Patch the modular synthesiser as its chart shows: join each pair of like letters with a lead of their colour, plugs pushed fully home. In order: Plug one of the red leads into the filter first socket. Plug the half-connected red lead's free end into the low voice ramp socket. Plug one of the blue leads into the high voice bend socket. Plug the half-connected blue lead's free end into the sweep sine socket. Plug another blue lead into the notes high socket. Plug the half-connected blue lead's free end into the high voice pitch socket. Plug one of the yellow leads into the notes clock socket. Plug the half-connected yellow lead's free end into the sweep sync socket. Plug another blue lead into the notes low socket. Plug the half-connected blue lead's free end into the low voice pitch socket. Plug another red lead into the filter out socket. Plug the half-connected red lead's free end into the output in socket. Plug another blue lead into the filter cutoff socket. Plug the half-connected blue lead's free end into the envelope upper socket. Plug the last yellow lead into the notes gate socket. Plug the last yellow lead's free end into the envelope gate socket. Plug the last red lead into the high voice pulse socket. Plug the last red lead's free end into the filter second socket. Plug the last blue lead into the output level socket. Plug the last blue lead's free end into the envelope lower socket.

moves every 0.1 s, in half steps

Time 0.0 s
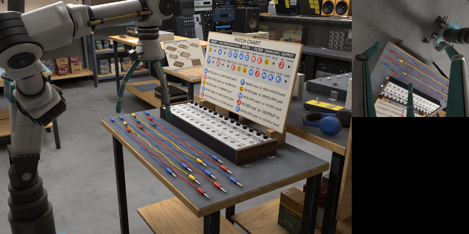C520 R480579495500600500445500584175t500404700i583548700m417548700e412521438

R496498501
R500498506t500506500i495497500m505497500
R507498512t500512500i490494500m510494500
R509498516t500512500i490494500m510494500
Rt500511500i491495500m509495500
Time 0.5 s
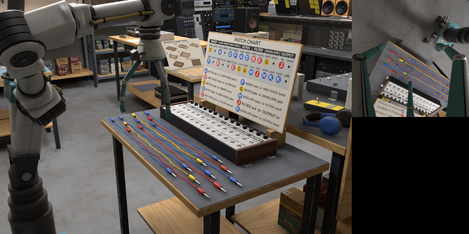C520 R481579496500600500445500584157t500415700i573542700m427542700e413520439

Rt500511500i490495500m510495500
R498496501t500511500i491495500m509495500
Rt500511500i491495500m509495500
Rt500511500i491494500m509494500
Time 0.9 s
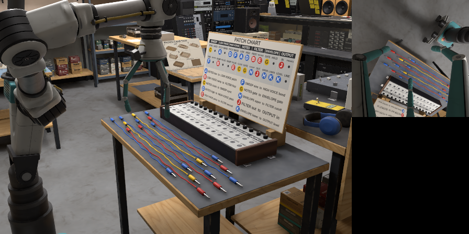C520 R481579497500600500445500584130t500430700i562536700m438536700e414520440

Rt500511500i491494500m509494500
Rt500511500i490494500m510494500
R494496502t500511500i490495500m510495500
R494494502t500511500i490495500m510495500
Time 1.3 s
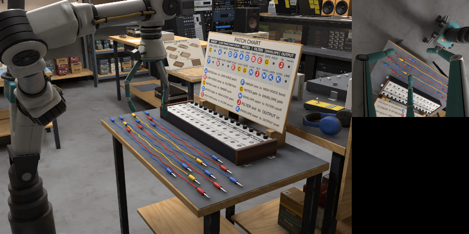C520 R481579497500600500445500584105t500442700i551529700m449529700e414520440

Rt500512500i490494500m510494500
Rt500512500i490494500m510494500
Rt500512500i490494500m510494500
Rt500512500i490494500m510494500
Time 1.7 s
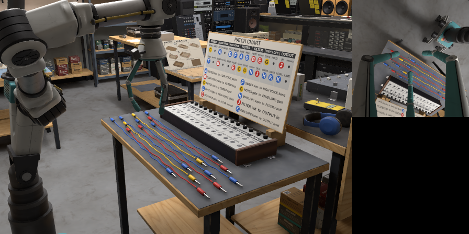C520 R481579497500600500445500584075t500458700i539522700m461522700e414519440

Rt500512500i489494500m511494500
R496496500t500506500i489494500m511494500
R496492500t500506500i495497500m505497500
R494482500t500501500e497486497
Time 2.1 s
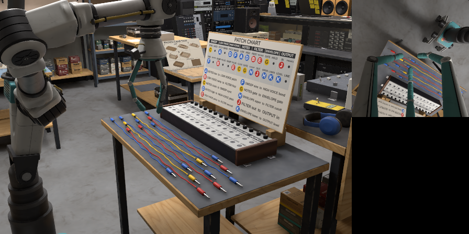C520 R481579497500600500445500584045t500471700i525515700m475515700e413519440

R494468500t500509498i492495498m508495498e494470496
R494454500501500497500t500501500i498499500m502499500e494454496
R493444499t500506499i493496498m507496498e494446496
R496436500t500497501i502501501m498501501e496438500
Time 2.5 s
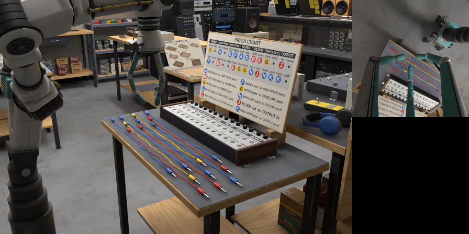C520 R481572497500600500445500584035t500476699i521512699m479512699e412512440

R496432500e498436501
R498436501e500438500
R498442501e502442499
R498444501e502444499
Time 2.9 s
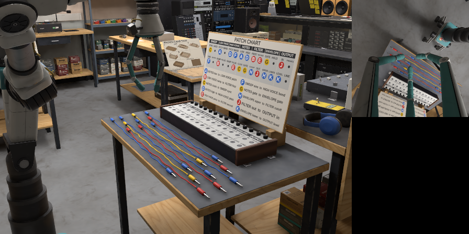C520 R480562496500600500445500584039t500474700i522513700m478513700e411501440

R498448501e501446497
R496446501e501446497
R496448501e503446497
R497444503e503444497
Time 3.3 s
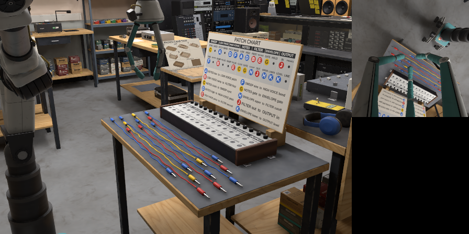C520 R481554496501600500445500584039t500474700i522513700m478513700e410491441

R499444503e504442499
R499442503500500500500e502442499
R498442501e502444499
R496442501e502446499
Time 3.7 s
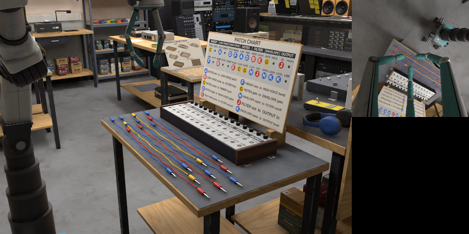C520 R481544497500600500445500584039t500474700i522513700m478513700e410480441

R496446501e503448497
R496444501e504446499
R499444503e502444499
R499444503e502444499
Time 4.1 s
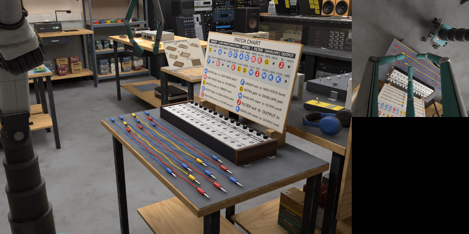C520 R481535497500600500445500584039t500474700i522513700m478513700e410470442

R498442501e502444499
R496442501e502444499
R496446501e502446499
R496454501e503450497
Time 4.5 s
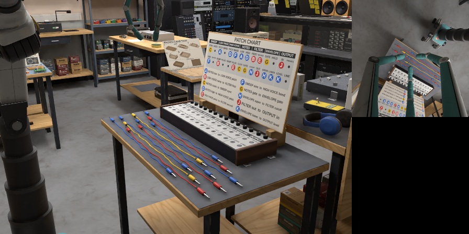C520 R481527497500600500445500584039t500474700i522513700m478513700e410460442

R496466501e505460496
R496478501500500500500e503474497
hold
hold
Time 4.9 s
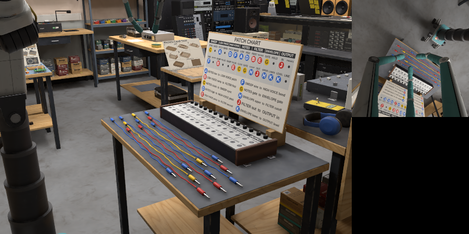C520 R481522497500600500445500584039t500474700i522513700m478513700e410454442

hold
hold
B503503497
B512510491
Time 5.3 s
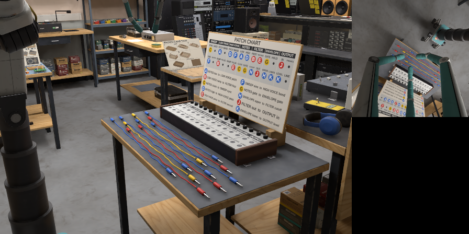C520 R481522497500600500446500584039t500474700i522513700m478513700e410454443

B523519482
B533527474
B540532468
B544535465
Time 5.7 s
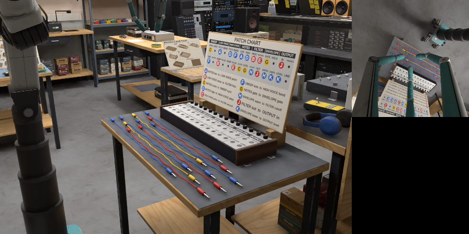C520 R483521505500600500453500588039t500474700i522513700m478513700e407453456

B545536465
R501498497 B543533467
B538528471
B529522477
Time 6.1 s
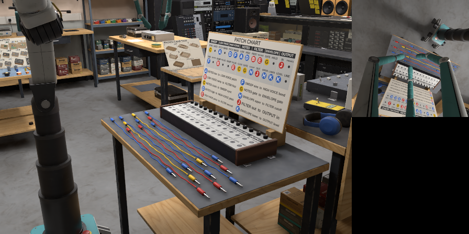C520 R486521516500600500462500592039t500474700i522513700m478513700e406454472

B518514486
R496500489500500500500
hold
hold
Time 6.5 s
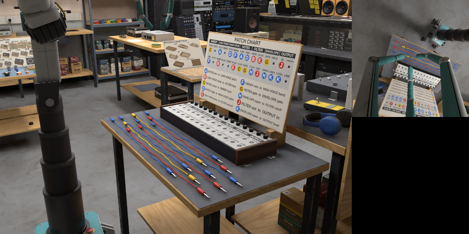C520 R487521515500600500463500593039t500474700i522513700m478513700e406455475

hold
hold
hold
hold
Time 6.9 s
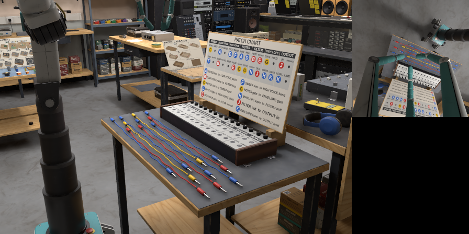C520 R487522515500600500463500593039t500474700i522513700m478513700e406454476

hold
hold
hold
hold
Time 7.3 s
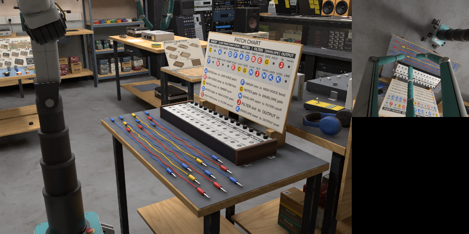C520 R487521515500600500463500593039t500474700i522513700m478513700e406454476

hold
R498500494502498499500
R498506486502496499500
R502516473504494499500
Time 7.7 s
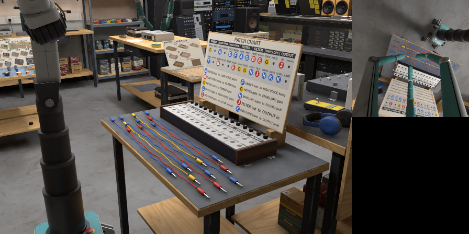C520 R487522514500600501462499592039t500474700i522513700m478513700e406455475

R503526460508490499500
R507538452510486498500
R510550444512482497500
R513564441512478497500e505588438
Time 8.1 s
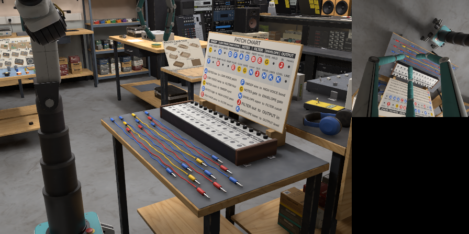C520 R489528507501600506456495589039t500474700i522513700m478513700e406463468

R515580442514474498500e512602435
R518596449514468498500e519614436
R524610462514462498500e531624442
R528624478514454498500e543632450
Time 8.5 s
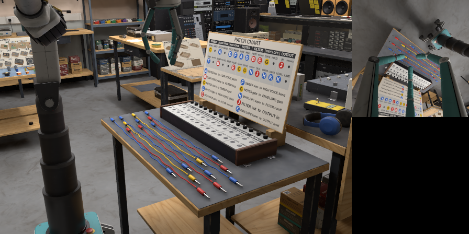C520 R492546498499599516438487578039t500474700i522513700m478513700e408480458

R534634499512448497500e553634461
R539640521512442497500e569640474
R544640545509436496500e580634489
R549638567509428494500e592632504
